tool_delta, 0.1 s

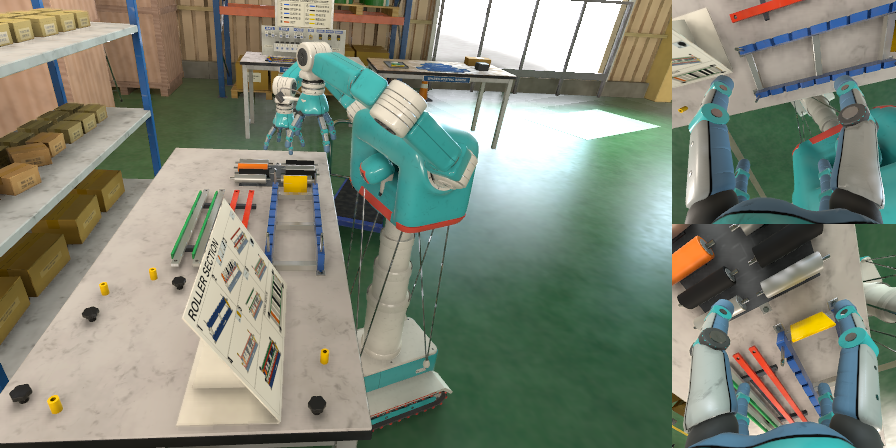R -161 547 1538, 0 100 0, 41 0 -91, 126, tips 0 -73 123, 72 0 123, 0 72 123, -72 0 123. L -44 379 1123, 0 100 0, -59 0 81, 126, tips 0 73 123, 73 0 123, 0 -73 123, -73 0 123. Base. Camera 1586, 3 49 87, 100 -6 0

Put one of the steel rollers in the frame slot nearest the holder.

R500500500 L500500500 B500501490
